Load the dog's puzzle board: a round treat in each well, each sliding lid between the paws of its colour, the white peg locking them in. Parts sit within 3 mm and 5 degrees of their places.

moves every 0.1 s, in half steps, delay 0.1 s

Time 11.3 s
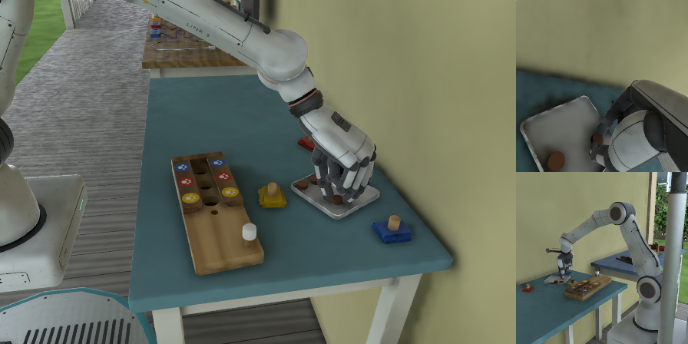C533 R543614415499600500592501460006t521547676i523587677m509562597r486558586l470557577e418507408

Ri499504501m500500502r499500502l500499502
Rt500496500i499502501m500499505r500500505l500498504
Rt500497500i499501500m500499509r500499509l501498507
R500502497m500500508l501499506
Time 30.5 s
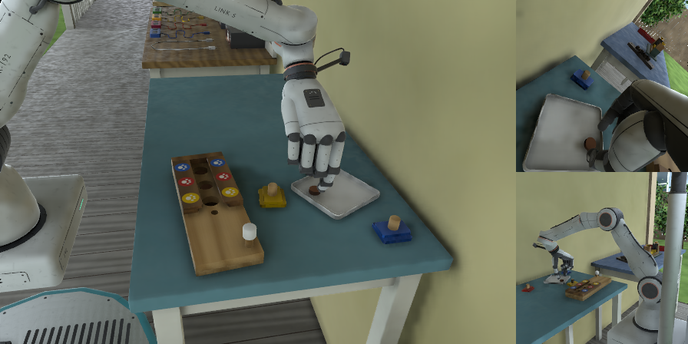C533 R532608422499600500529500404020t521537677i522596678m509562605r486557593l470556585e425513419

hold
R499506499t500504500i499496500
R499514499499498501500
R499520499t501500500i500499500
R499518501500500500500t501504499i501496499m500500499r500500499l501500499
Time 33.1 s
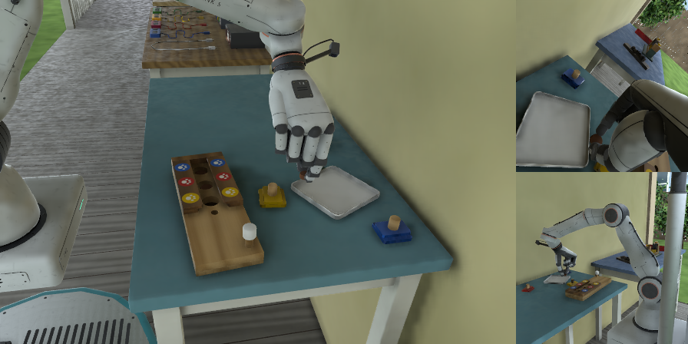C533 R524602419499600500529500404005t522548676i522585677m510564589r486561580l469559572e417507416

R405492470
R405500470499498501500i501493498
R405504470
R403504468
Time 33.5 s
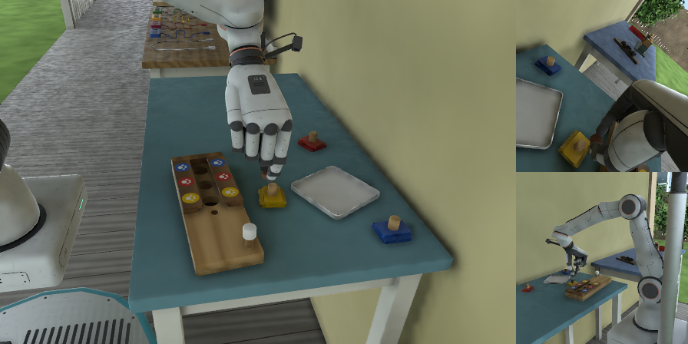C533 R504599413500600500530500405004t522549676i522585677m510564589r486561580l469559572e398499409

R407506470500500503500
R420516474
R433528479
R462532489
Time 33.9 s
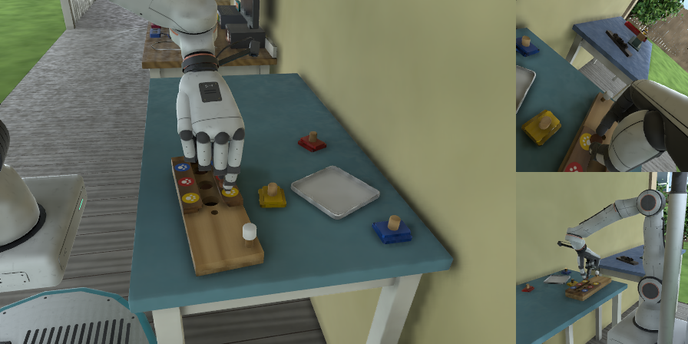C533 R484602407500600500531500405004t522549676i522585677m510564589r485561580l469559572e381496403

R485530495
R499518499
hold
hold
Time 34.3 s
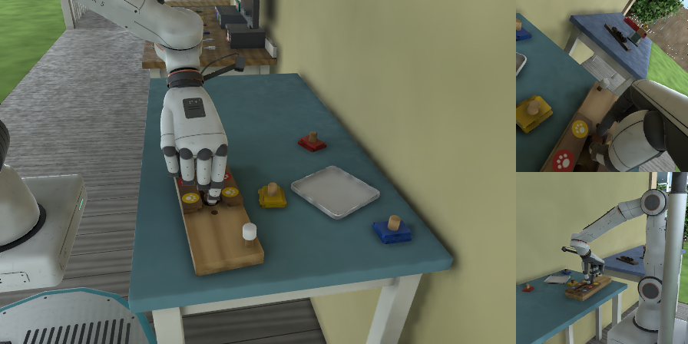C533 R479608405499600500530500405004t522549676i522585677m510564589r485561580l469559572e379496402

R499500499
Rt500505499i501494499
R500502500t500502500i500498500
R500502500t500499500i500501500
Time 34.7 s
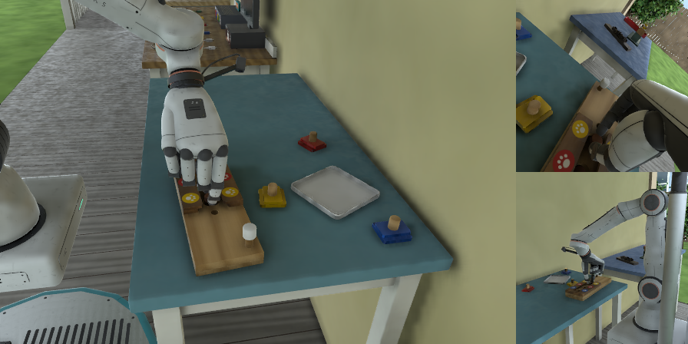C533 R479608405499600500530500405004t522548676i522585678m510564589r485561580l469559572e379496403

Rt500499500
Rt500498499i500502499
Rt500498500i499502500
Rt500494500i499506500m500499502r500499502l500499502
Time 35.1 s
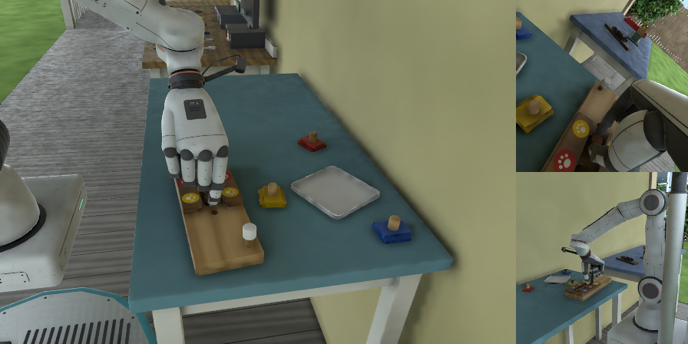C533 R479608405499600500530500405008t522546675i522587677m510564589r485561580l469559572e380496403

R499490499t500493501i500506501m500500503r500498506
R499478501t500494501i500505501m499499510r500499505l501497507
R496460507i500503500m499499507r500498509l501499504
R491450514499500499500t500498500m500497507l502497505
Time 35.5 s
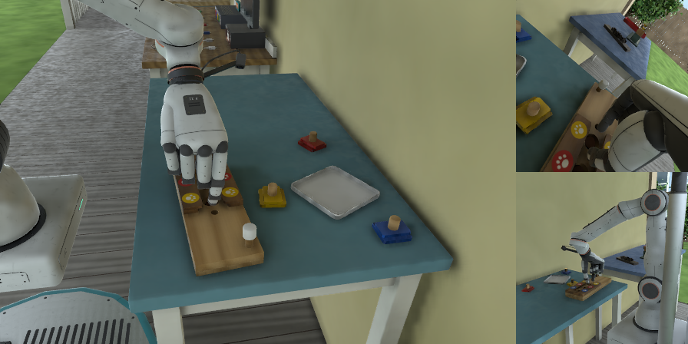C533 R479605405499600500530500405018t521539676i522594678m509562596r486559586l469557577e378496402

R484454527m500498505r500499506l501498504
R479466536496500498500m500499505l501498504
R481482535r500500502l500500502
R485494525497500500500m500501502l500501502
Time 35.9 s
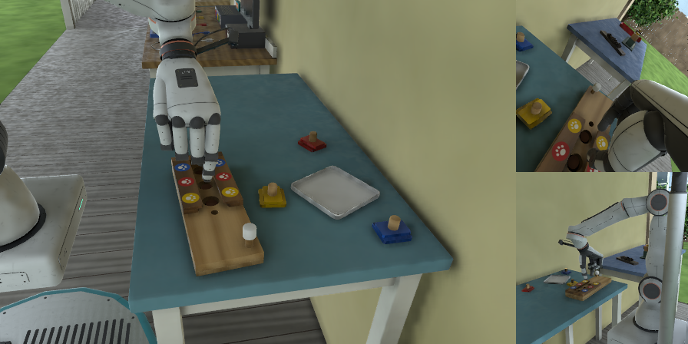C533 R476596412501600497530497405018t521538676i522595678m509560603r486557593l470554583e374496400

R494500511m500501502
Rm500502502
hold
hold
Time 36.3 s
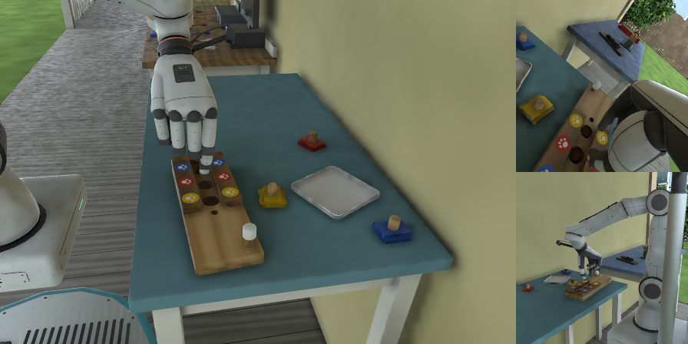C533 R475596414501600496530496405019t521538676i522595678m509561605r486557594l469555584e374496401

hold
hold
R500500500
hold
R500500500
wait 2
R501508499494498500500
R506520497489498497500
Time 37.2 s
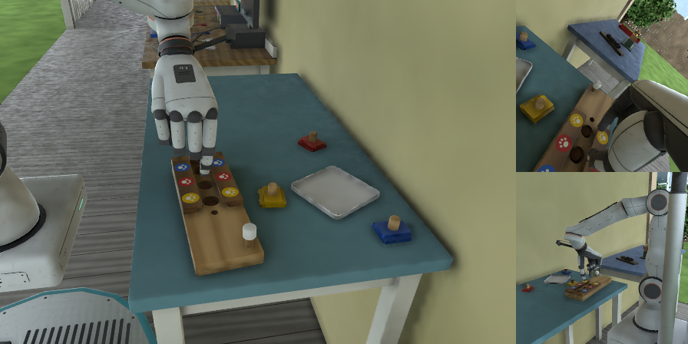C533 R475596414501600497530496405019t521538676i522595678m509562605r486557594l469555584e374496401

R510534496482500495500
R511540495478500494500
R509542497483500494500
R503536497492500497500
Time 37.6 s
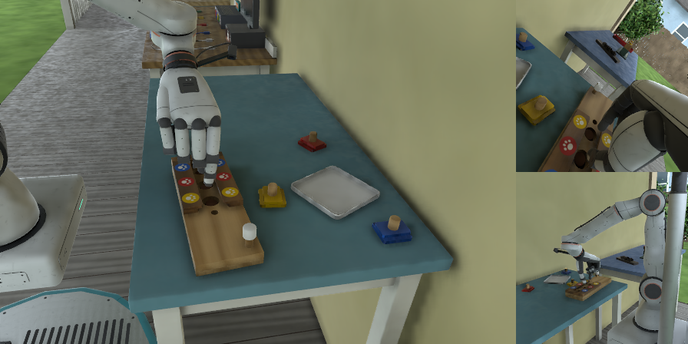C533 R477602413504599484531483406019t521538676i522595678m509562605r486557594l469555584e382496405

R500524497
R499512499
R499504499
R496502498
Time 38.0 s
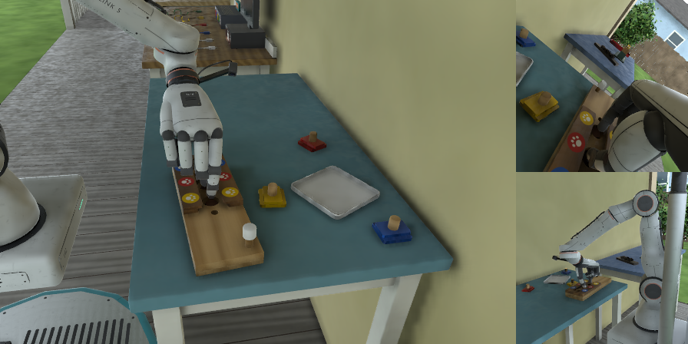C533 R477608412505598480531479407019t521538676i522595678m509562605r486557594l470555584e386497408

R496500498t500499501
Rt500498501
R497498497
R497494497
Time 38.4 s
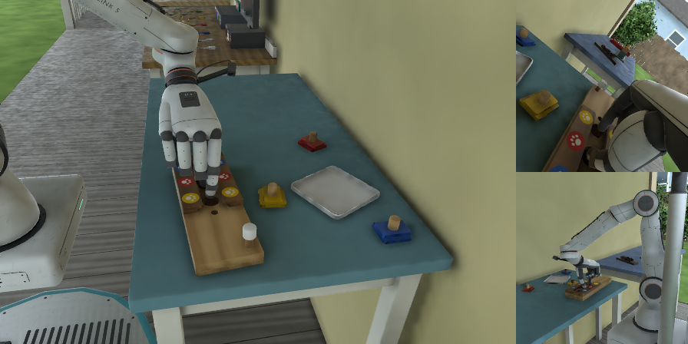C533 R477608412505598480531480407019t522538677i522595678m509562605r486557594l470555584e385497408

R499484499
R500474500
R497466500504500502500t500500499
R496460501510500502500
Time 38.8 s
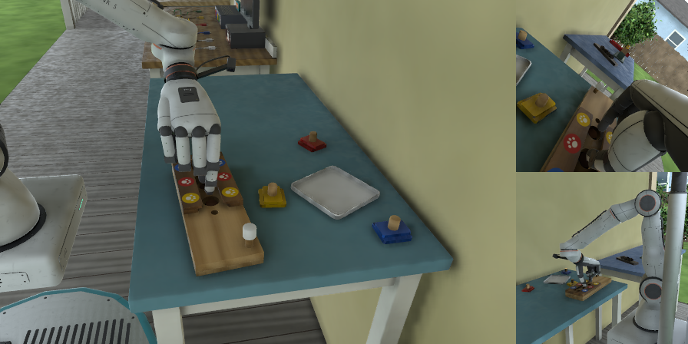C533 R477605412505598480531480407020t521537677i522595678m509562605r486557594l470555584e384496406

R493460501515500505500
R491468503520500506500
R493478501518500505500
R496486501513500505500
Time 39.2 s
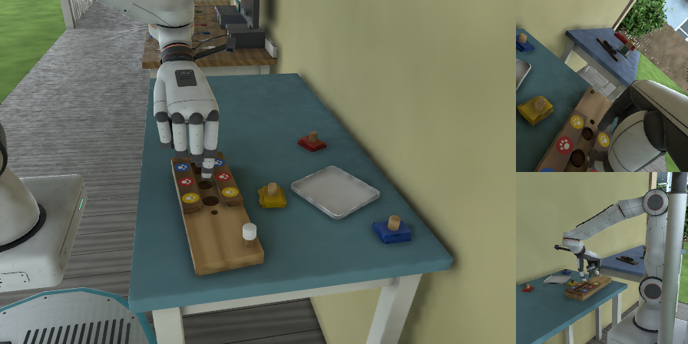C533 R475598414502600491531491405020t521537676i522595678m509562605r486557594l470555584e377496402

R497492500
hold
hold
R514498495500498500500
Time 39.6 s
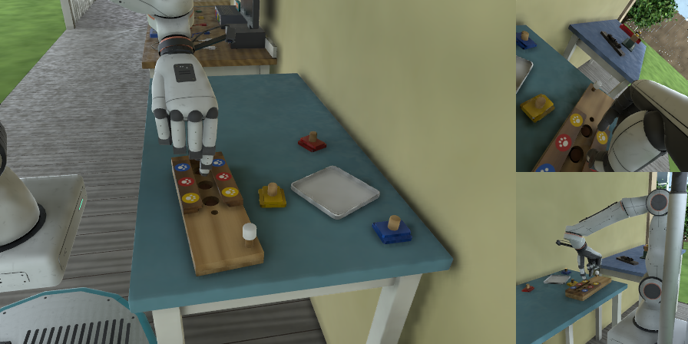C533 R475596414500600497531497405020t521537676i522595678m509562605r486557594l470555584e374496401

R531494489500496500500
R555488486500494500500
R575484480500490500500
R590484475500488500500
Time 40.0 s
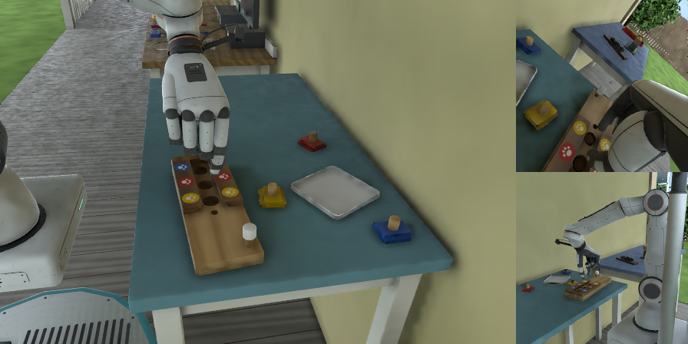C533 R481594413500600497534497406020t521537676i522595678m509562605r486557594l470555584e378496402

R597488474500488497500
R600492474499486496500
R597496474500486497500
R597500474500486497500
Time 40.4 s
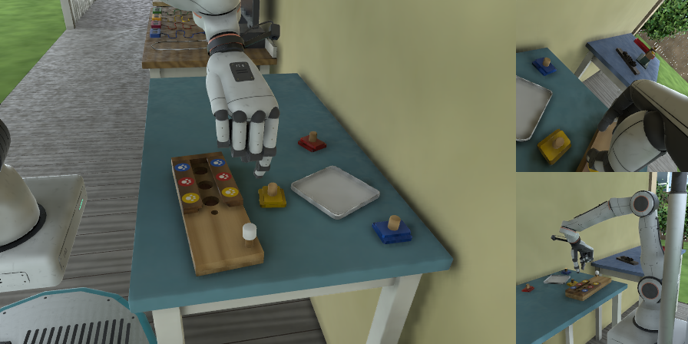C533 R502592408499600497543498410020t521537676i522595678m509562605r486557594l470555584e391497406

R600504474499486496500
R600506474499488496500
R598508473502488496500
R598510473502486496500
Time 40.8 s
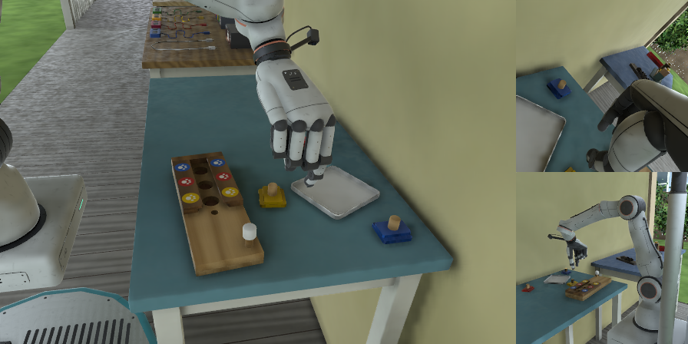C533 R524593402499600497551498414020t521537676i522595678m509562605r486557594l470555584e406502408

R598514475499486496500
R597518477499488496500
R594524477500488494500
R588526477500488494500
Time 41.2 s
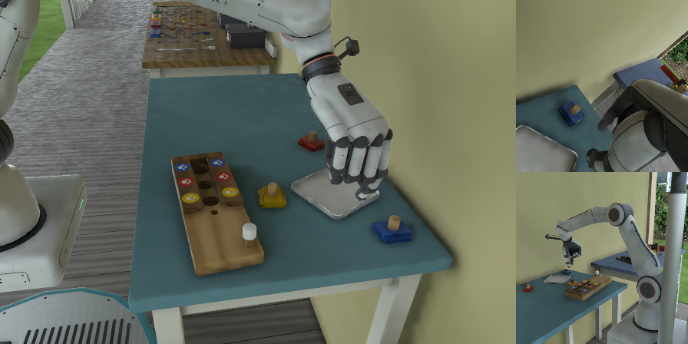C533 R546597397499600497560498420020t521537676i522595678m509562605r486557594l470555584e423510408

R580526479500488494500
R558518486502492496500
R537510490500494497500
R517502495
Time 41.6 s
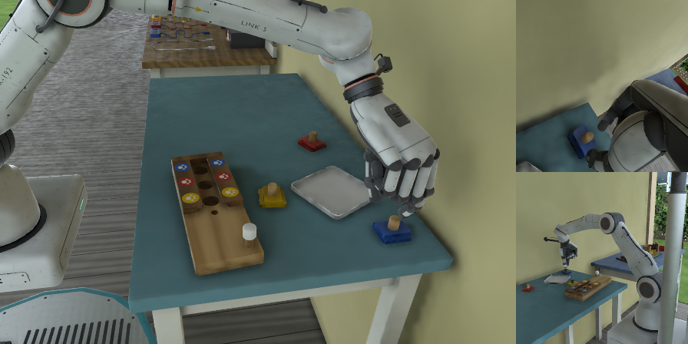C533 R563602393500600498566498425020t521537676i522595678m509562605r486557594l470555584e436520406

R504500499
hold
R497498500500500497500
hold
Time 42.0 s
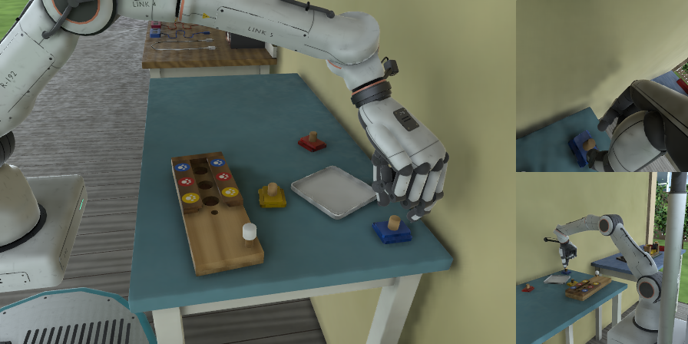C533 R566603392501600498567498426020t521537676i522595678m509562605r486557594l470555584e437521406

hold
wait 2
R499496501
hold
hold
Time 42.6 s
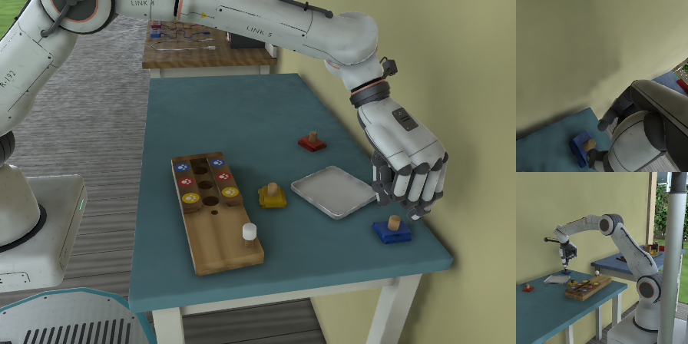C533 R566603392502600498567497426020t521537676i522595678m509562605r486557594l470555584e437521406

R497498500
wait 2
R499506499t500504500i500496500
R499516499t500510501i500491501
R499524499t500510500i500490500
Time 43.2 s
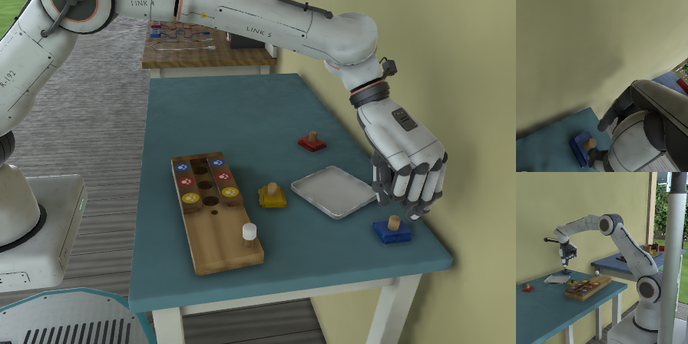C533 R565604393502600498567497426017t521539676i522593678m509562605r486557594l470555584e437521406

R499524499t500503500i500499500
R499522499t500504499i500495499m500500499r500500499l501500499
R497518500t500501500i500498500m499500500r500500501l501500501
R497508500t500503500i501496500r500500501
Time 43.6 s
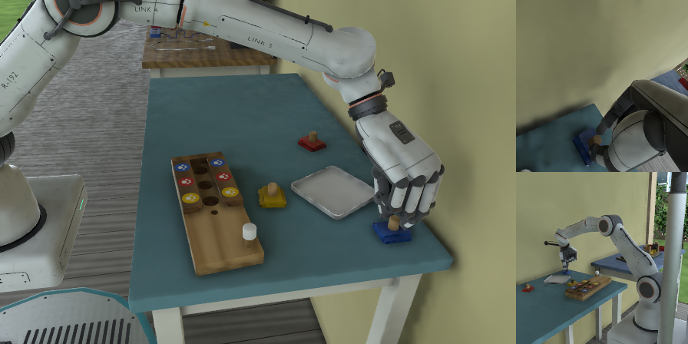C533 R565609392501600498567497426005t522547676i522586678m509562605r486557593l470555584e438522406

Rt500499500i500499500l500500501
Rt500504499i500496499m500500498r500500498l500501498
Rt501508497i501492497m501500495r500500496l501500496
Rt501509497i501492497r500500496l501501496
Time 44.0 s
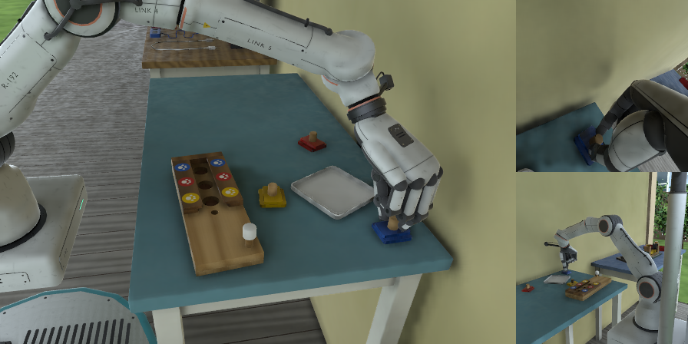C533 R565610392502600498567497426004t522547676i522584678m509562604r486557593l470556583e438522406

Rt501509498i501492498m500500495r500500496l501501496
Ri501492498m500500496r500500496l501501496
Rm500500496r500500496
R499496499m500500496r500501496l500501497
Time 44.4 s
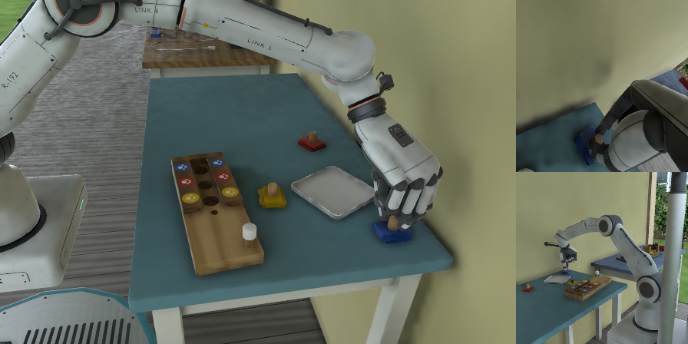C533 R565610392502600498567497426003t522548676i522583678m509562598r486557587l470557578e438522406

R496482498499498499500m500500496r500501496l500501497
R487468498499494499500m500500496r500501496l500501497
R469462499500484500500m500500496r500501496l500501497
R449464499501474501500
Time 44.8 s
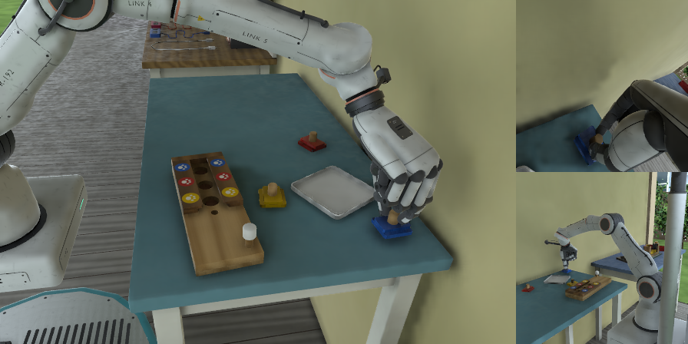C533 R564606392502600497569496428003t522548676i522583678m509563593r486558582l470558574e436520406

R439466497500466500500m500501497r499502498l500501499
R435470496500464500500
R434472497501462501500
R435472496501462501500r500502499
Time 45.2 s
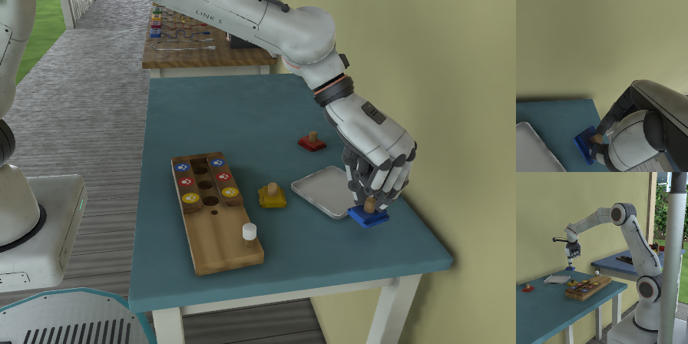C533 R551599392503600497586496449004t522548676i522583678m509564589r486560580l469559573e421508403

R435472496501464501500
R434472497501464501500
R435472499501462501500
R435472496501462501500
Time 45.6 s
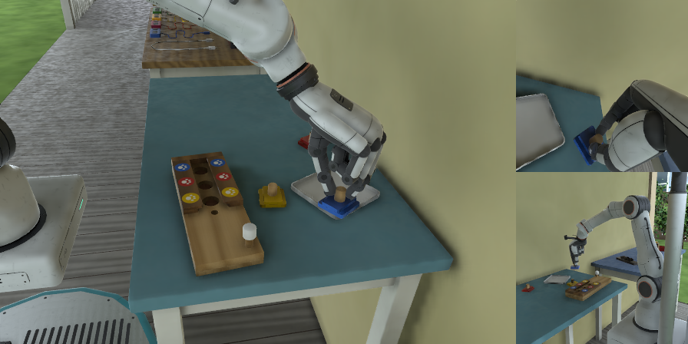C533 R536594391503600498597496475004t522548676i522583678m509564589r486561580l469559573e404501400

R435472496503464503500
R435472496503464503500
R435472499503462503500
R435472499503462503500
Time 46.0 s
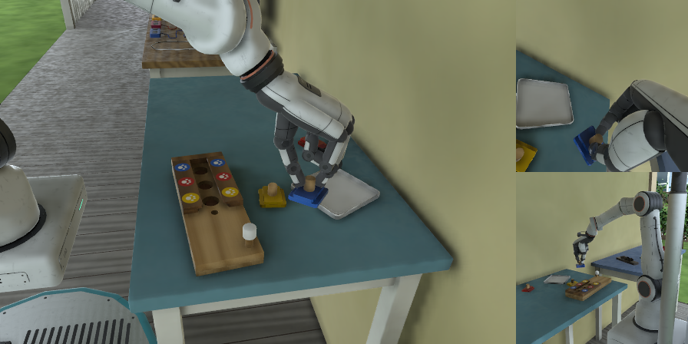C533 R522588391503600499600497503004t522548676i522583678m509564589r486561580l469559573e390497399

R435474499503462503500
R435478499503462503500
R436490497503462503500
R436504497503462503500
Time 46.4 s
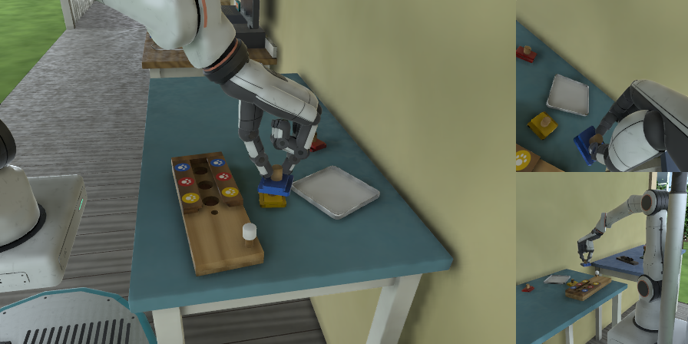C533 R508583390504600500595496531004t522548676i522583678m509564589r486561580l469559573e380496400

R435522499503462503500
R436536500503462503500
R438544499503462503500
R438550499501464504500
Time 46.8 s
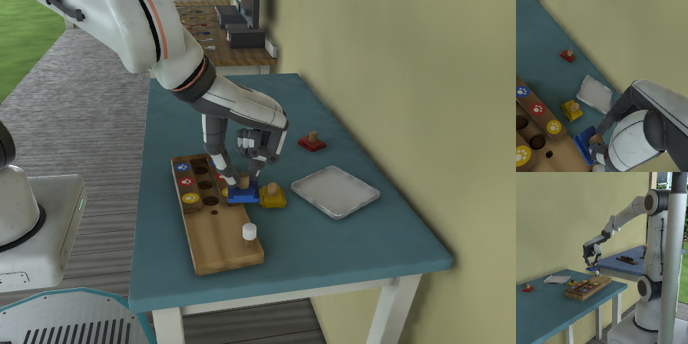C533 R494589390504600501583496556004t522548676i522583678m509564589r486561580l469559573e375496401

R451558497501472504500
R468560498501480504500
R483548500501488504500
R493532501
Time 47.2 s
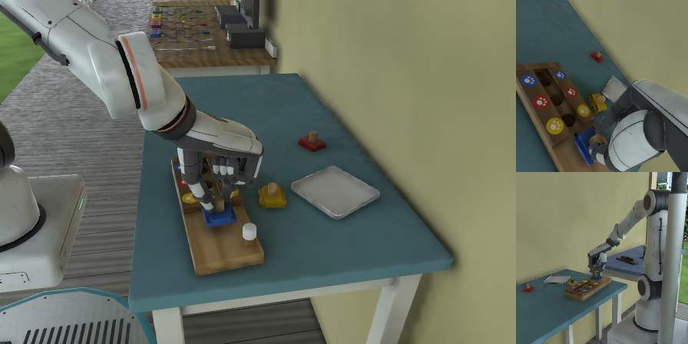C533 R485601389502600502570497571004t522548676i522583678m509564589r486561580l469559573e377496400

R500514500
hold
hold
hold
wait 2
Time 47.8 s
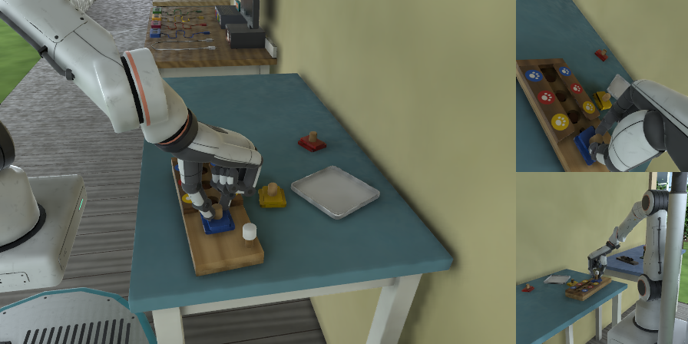C533 R485604390501600503570497571004t522548676i522583678m509564589r486561580l469559573e380496399

R500500500
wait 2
R501500499t501507498i501494498
Rt500502499i500498499
R501500499t500499500i500501500
Rt500499500i500501500
Rt500498500i500502500
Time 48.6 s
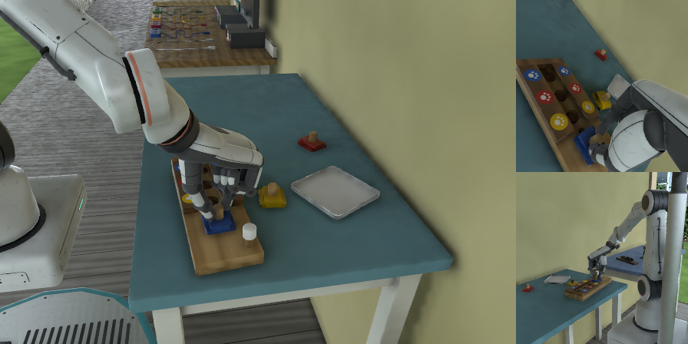C533 R485604389501600503570497572006t522547676i522585678m509564589r486561580l469559573e380496398

Rt500498500i499502500
R507498496t500494500i499506500m500499502r500499502l500499502
R514498492t500492500i499509500m500500503r500500505l500500504
R520500492m500499510r500498505l500499505
R523500495m499499506r500495506l500499505
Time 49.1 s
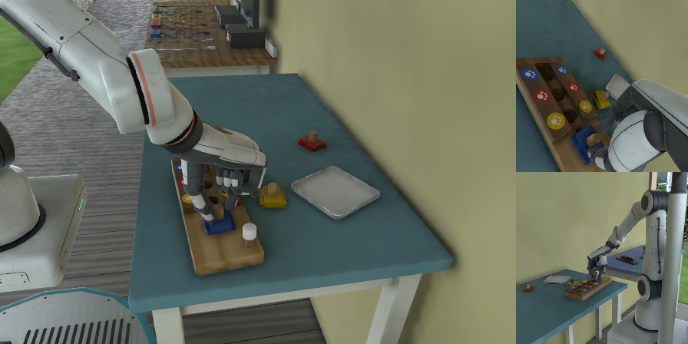C533 R487604388501600503570497572015t521541676i522591678m510563591r486560582l469559575e382496398

R524498499i500501500m499497507r500497506l501496505
R518498502m500498506r500498505l501498504
R510498502m500499505l501498504
Rr500500503l501500503
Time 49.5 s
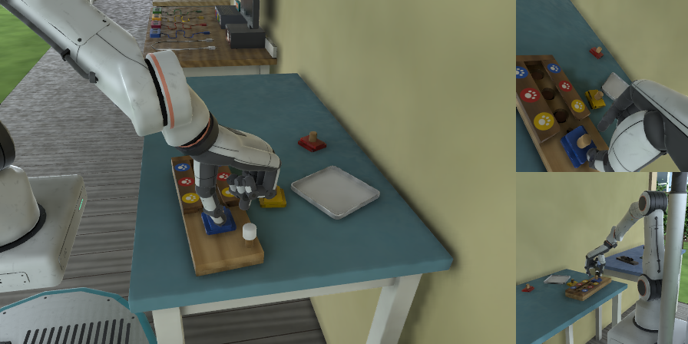C533 R492604388501600503570497572019t521538676i521596678m509560601r486556590l469556581e386497396

Rm500501502
Rr500501502
R499500501m500501502
R497500508m499502502
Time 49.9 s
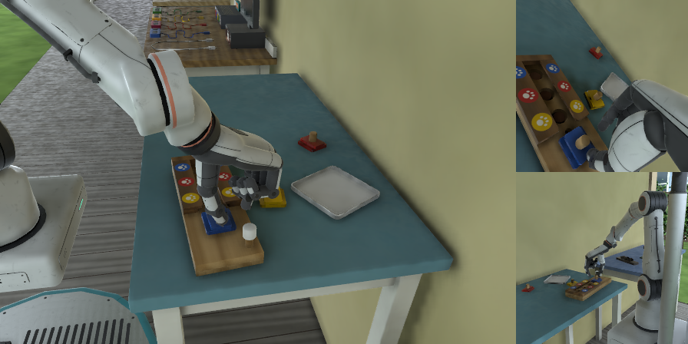C533 R492604388501600503570497571019t521538676i521596678m509560604r486557593l470555584e386497396

R494498517
R491498525m500501501
R488500531
R488500537
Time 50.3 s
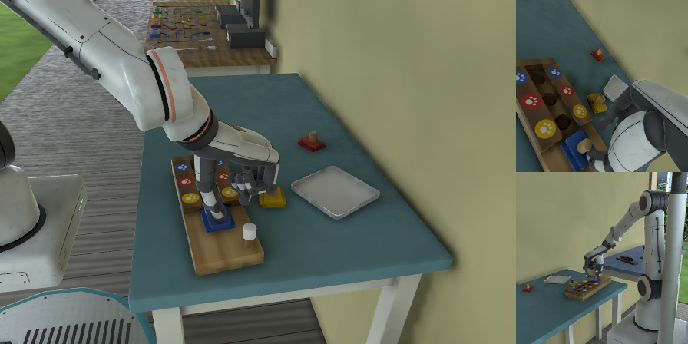C533 R491604392501600503570497571020t521538676i522596678m509562605r486557593l470556584e384496397

R486498538
R485498548
R482498559
R476498573
